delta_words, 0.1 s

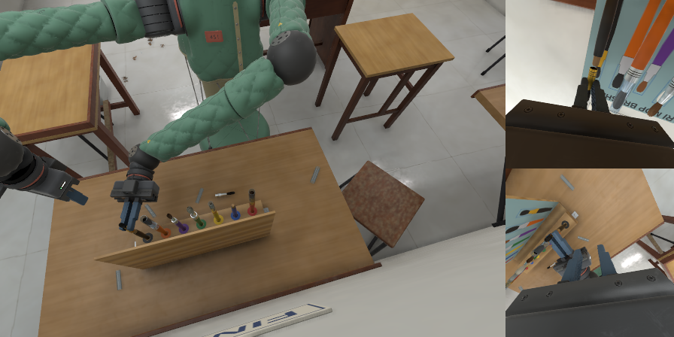R -417 524 192, 0 100 0, -97 0 24, 29. L -330 623 150, 0 -3 -100, 100 -1 0, 9. Base. Camera 807, 0 89 45, 100 0 0

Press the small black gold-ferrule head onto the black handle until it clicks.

R right 0 L down 5 tipright 1 close 8
